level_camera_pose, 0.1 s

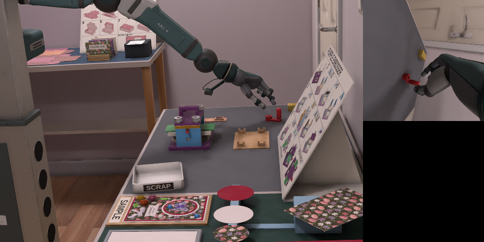R 230 535 1831, 52 66 -54, 73 -2 68, 19, tips 15 23 124, 15 71 126, 7 43 74. Base. Camera 591, -2 30 95, 100 8 0
R558634708552566446573498568019t500500500i500500500m500500500 B500500500

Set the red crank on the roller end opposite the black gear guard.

R557635708552566446573497568019
